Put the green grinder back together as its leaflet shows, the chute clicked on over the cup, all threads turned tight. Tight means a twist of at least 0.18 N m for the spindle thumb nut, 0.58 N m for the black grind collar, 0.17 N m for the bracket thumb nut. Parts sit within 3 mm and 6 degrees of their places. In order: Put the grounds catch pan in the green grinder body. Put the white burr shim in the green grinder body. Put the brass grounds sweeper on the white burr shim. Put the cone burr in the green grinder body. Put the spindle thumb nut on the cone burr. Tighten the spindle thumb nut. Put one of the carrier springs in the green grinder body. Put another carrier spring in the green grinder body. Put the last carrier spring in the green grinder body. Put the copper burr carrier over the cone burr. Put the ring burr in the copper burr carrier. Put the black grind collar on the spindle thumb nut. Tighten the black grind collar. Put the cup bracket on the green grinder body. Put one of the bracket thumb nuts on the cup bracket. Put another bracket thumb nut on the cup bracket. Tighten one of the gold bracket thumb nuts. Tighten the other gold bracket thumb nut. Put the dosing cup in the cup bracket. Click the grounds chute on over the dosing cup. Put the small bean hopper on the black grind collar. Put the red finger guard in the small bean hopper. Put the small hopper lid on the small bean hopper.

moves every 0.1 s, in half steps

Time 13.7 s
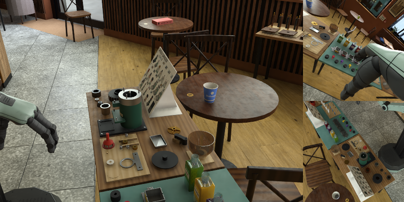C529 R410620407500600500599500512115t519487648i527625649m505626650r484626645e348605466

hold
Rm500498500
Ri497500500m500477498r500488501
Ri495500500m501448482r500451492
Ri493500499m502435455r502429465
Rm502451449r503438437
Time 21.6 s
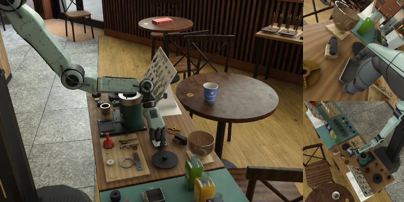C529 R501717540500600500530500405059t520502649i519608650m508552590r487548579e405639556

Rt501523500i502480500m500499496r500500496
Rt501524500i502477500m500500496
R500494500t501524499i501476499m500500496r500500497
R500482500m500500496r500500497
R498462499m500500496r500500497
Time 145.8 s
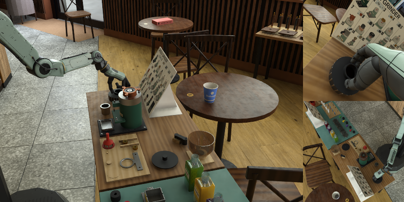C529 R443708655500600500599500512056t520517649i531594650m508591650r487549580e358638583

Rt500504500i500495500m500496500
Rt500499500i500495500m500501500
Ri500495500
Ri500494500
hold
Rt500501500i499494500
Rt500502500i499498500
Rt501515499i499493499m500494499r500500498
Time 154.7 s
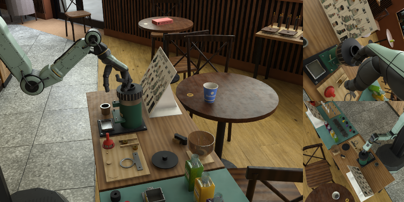C529 R450660568495593463586523546063t519513649i530594650m508598650r487548580e360644553

R475516587i503505501
R513514590i503506501
R550514577i503508501m501505501
R580516553i502509501m501511503
R594516510i501509501m501516504
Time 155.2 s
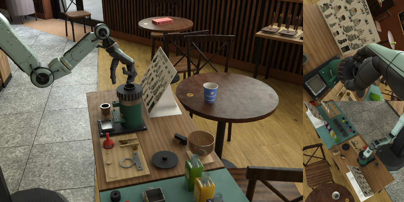C529 R459660586494592462585525546059t519514649i532596650m508588647r487548580e368640562

R592518468i501509500m501518504
R567520432m501520504
R534518409i501508500m500505501
R490518404i501508500m500496499
R454520411i500506500m499493499
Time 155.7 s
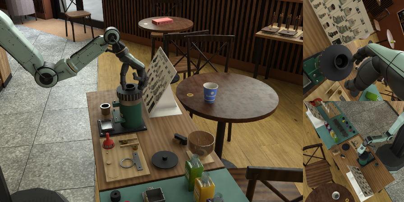C529 R469660567495593464585523547070t519513649i531603650m509602650r487548580e376637556

R424520440
R406520476i501500501
R407520521i503498501m500499500
R421518558i503498501
R454518584i504501501
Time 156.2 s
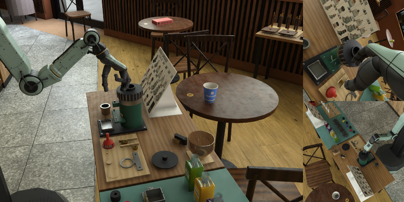C529 R448660570496593463586522546066t519513649i529598650m508599650r487548580e359645553

R494518595i504503500
R534516586
R566518566i504505500m501507501
R589518530i504505501m501513503
R595518492i503505501m501516504
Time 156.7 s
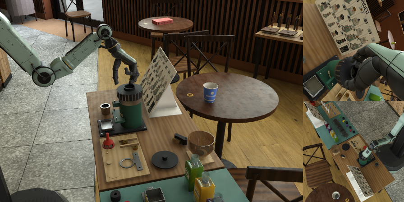C529 R462660586494592462585524546059t519514649i532596650m508588647r487548580e370639562

R577518450i502506500m501519504
R554516425i501508500m500518504
R528500440499500502500i501509500m499500500
R506486473503502499500i500508500m499494499
R491488504519502495500i499505500
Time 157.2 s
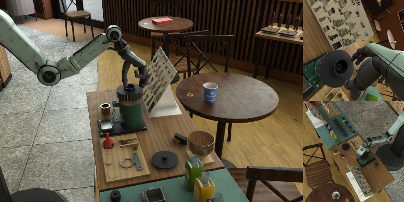C529 R472658575494594466585522547069t519514649i534604650m508601650r487548580e378635558

R477494519534504492500i497498500
R472500521542504492500i497495500
R475504516539504492500
R486506508524502495500i499497500
hold
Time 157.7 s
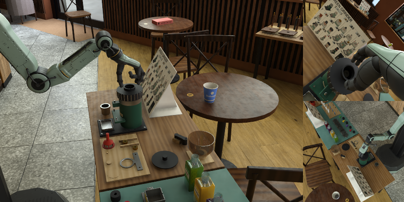C529 R467659580500600495587503549066t519513649i531599650m508599650r487548580e368641552

hold
R499500502
R497500501502500501500
R495500501507502500500
R495502501511502497500
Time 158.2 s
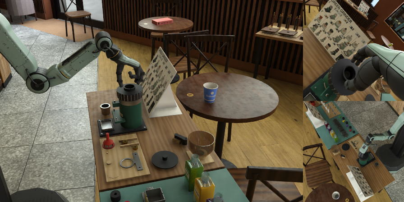C529 R466659581500600498588501548066t519513649i531599650m508599650r487548580e367641552

R496502502
hold
hold
hold
hold
Rt500493501i500509499m500503500r500500501
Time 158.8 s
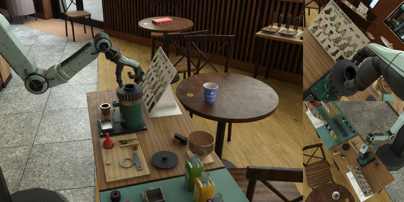C529 R466659581501600500588499548067t519513649i531599650m508599650r487548580e366642551

Rt498476498i499528493m500517497r499501515
Rt498458490i498540487m499538489r497528546
Rt500453480i497545479m498546482r495582551
Rt500468482m497539480r497603527
Rt500483486i498517488m498522486r500580499
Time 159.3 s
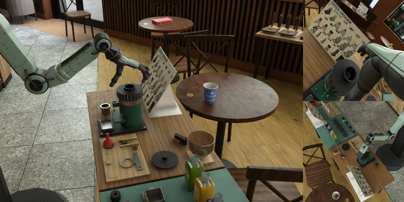C529 R466659581501600500588499548115t518462632i528652629m506650631r482634634e366642551

Rt501493493r502532490
Rt502497496r501512493
R500502500t501503503i500499502m500499502r500501500
R500516500t500510509i500495505m500495505r500498504
R498530499t500506506r500495505
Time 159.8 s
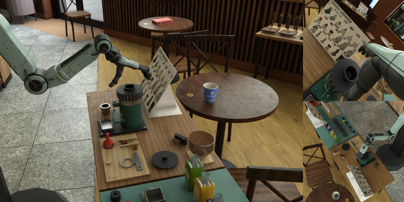C529 R466662581501600500588499548115t519463633i527652629m505653630r484651628e365642551

R498540499502500501500t500503501i500494505m500494505r500495505
R500540500t500502502i500495505m500495505r500494505
R500534500t500504503i500495505m500495505r500495504
R498526499500500500500i500495504m500495504r500494504
R498514499i500494505m500494505r500495504
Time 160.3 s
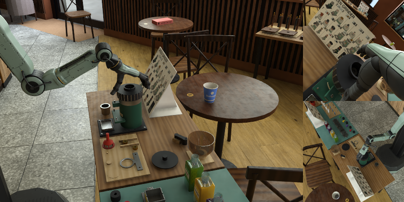C529 R466671581500600500588500548115t519468636i527644636m505645637r484643634e362644550

Rt500502500i500494504m500495504r500495504
R500500500t500501500i501494504m500495504r500496504
Rt500502501i501494504m500494504r500495504
Rm500494504r500494504
Rt500503501i500496503m500495503r500494504
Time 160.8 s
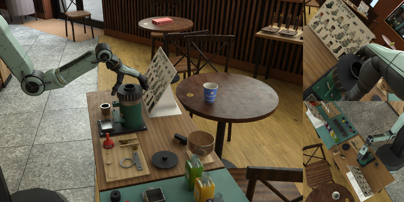C529 R466671581500600500588500548115t519470638i528636643m505636644r484635641e362644550

Rt500504502i500495503m500495503r500494503
Rt500505503i500495503m500495503r500494503
R500500500500506500500t500505503i500495503m500495503r500494503
R500500500500514500500t500504503i500496503m500495503r500495502
R502500501500522500500t500504503i500501500m500495503r500495501
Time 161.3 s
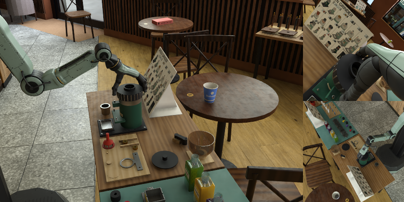C529 R466671581500600501591500542115t519478642i528632646m505629648r484627645e361644551

R502500501500530500500t500504503m500495502r500496501
R501500498500534500500t500506503i499500499m500495501r500495501
R500500500500534500500t500506503m500500499r500494500
R500500500499532502500
R502500501497532501500t501511503i500492503m500495501r500502500
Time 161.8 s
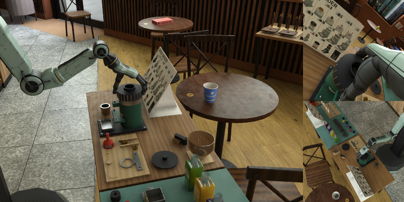C529 R466671581499600501599500512115t518481645i527632645m506629648r484621645e359645553

R502500501498534499500t502525505i500485505m500489502
R501500503500534500500t504537505i499479505m500486502
R503502502500534500500t507535505m499486502r500496501
R506502501500534500500t509533505m499484502r500495501
R506502501500530500500i497481505
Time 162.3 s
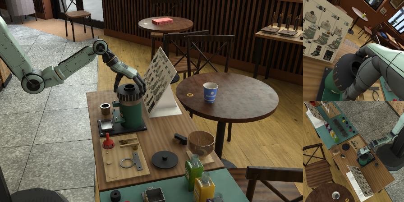C529 R466671581500600501599500483115t513485646i529628647m506628649r484622646e359644556

R506502501497524501500t511533505
R506502501497518501500t515533505
R506502501500512500500t519533505m498483502
Rt521534505i494481504
Rt522533505m497483502
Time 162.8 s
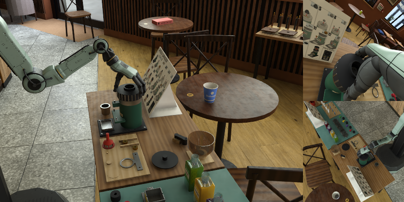C529 R466670581500600501598500479115t511485646i531629647m507629649r484623646e360644557

Rt516527505i496484504m498486501r500497501
R506504501498508499500t505510503i498494502m500495501r500499500
R508504502498502499500t495500499i501500500m502501500r501501500
Rt495500499i501500500r501502500
R505502503t496500500i501500500m501502499
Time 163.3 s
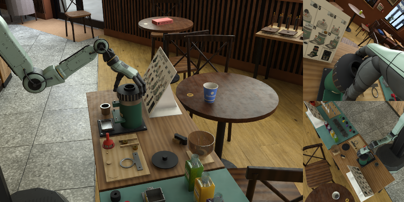C529 R466671581500600500598500478115t512482644i530630646m507630649r484623646e360644557

R503488502i501501500r500502500
R503470499t499501500i501503498m500503498r500503499
R503456499t502497499i500507495m500505496r500508496
R502450501t506491495i498510493m499507494r500510495
R500458500t507489494i497512491m499509493r500512493
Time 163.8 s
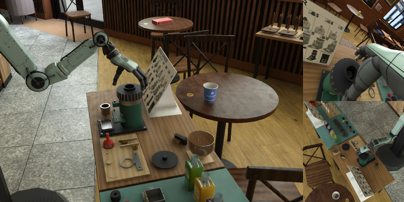C529 R467661581500600500597500477115t514476642i530639641m506636644r484632642e363643558

R500472500t506492495i497510493m499508494r500509494
R500488500t506497497i498505496m499504497r500507495
Rt503500499i499501500
R500498500t501501499i500498502m500499501
Rt497501499i500497502
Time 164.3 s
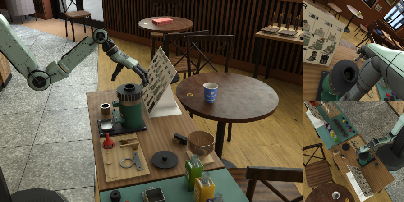C529 R467658581500600500597500477115t520472638i527645637m505641640r484641636e365642559

Rt499500500i500497502
Ri500497502
Rm500499500
Rt501503502i498495504m499486503r500492503
Rt502508505i495490507m500442493r500456503
Rt500512507i493483509m501422469r501417477
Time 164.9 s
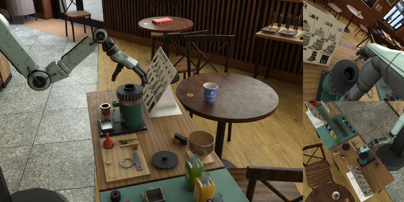C529 R467658581500600500597500477115t520474640i525638642m505621643r484628640e365642559

Rt499513507i495486507m503432453r502420449
Rt501509505i497492504r505453443
Rt500505503m501489477
Ri499500500m501497489
Rt499500500r500500496
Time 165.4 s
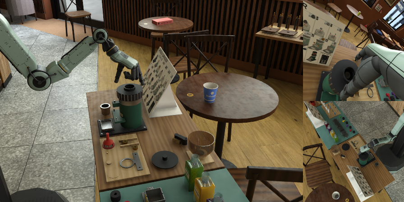C529 R467658581500600500597500477081t520487648i520623649m508553592r486548582e365642559

R502502492500496500500t500502501i500497501r500500498
R503502474498492499500t500506501i500493501
R506508450497484498500t500509501i500489501
R511518421494476499500t500511500i500489500
R511530400493472500500t500511500i500490500
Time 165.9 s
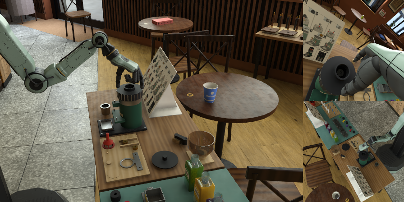C529 R468660571501600497599499489067t520496649i520613650m508552590r486548580e363643554

R514538391491472499500t500511500i500490500
R514546388492474498500t500510500i500489497
R514552391494476499500t500510497i500489491
R514558395494480499500t500511490i501490486
R512564399494484499500t501511484i502491484
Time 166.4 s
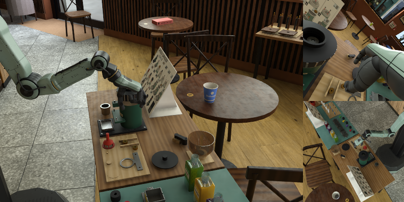C529 R472673540502600491599499514041t520514646i520595641m508552590r486548580e361644542

R511572400496486500500t502509483i502495491
R513578406496490500500t501504490i501497494
R512582410496492500500t501505495i501497498
R510586414t500504499i500497499m500500499r500500499
R510584418498498499500t500499500i500499500m499500500r501500500
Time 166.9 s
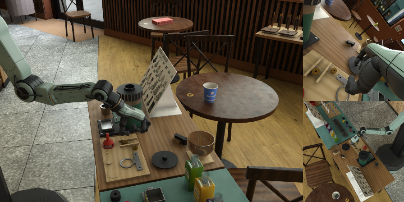C529 R475695514503599488597500523026t522524629i522587630m508552590r486548580e363643533

R510576427498498499500t500501499m499500500r500500501
R508564447t500503499i501494498m500500499r500500499
R503546474t500499499i500499500m501500500r499500500
R501528494t500501500
R500512500i499503501m500500501r500500501
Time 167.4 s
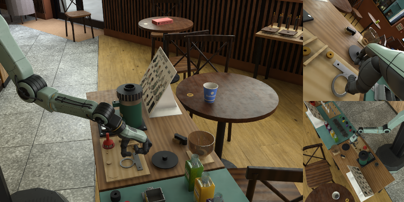C529 R477711502503599488597500524025t522525629i522585630m508552589r486548579e368640528

R499502502498500499500t500501500i500502500
hold
hold
R501514498
R501530498498500499500
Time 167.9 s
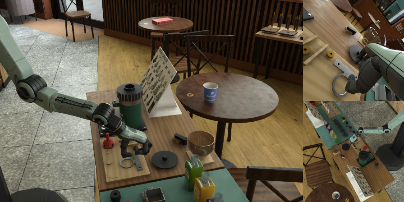C529 R477712502503599487597500524025t522526629i522587630m508552590r486548580e368640528

R498536499
R498534499
R500526500
R500516500
R500508500
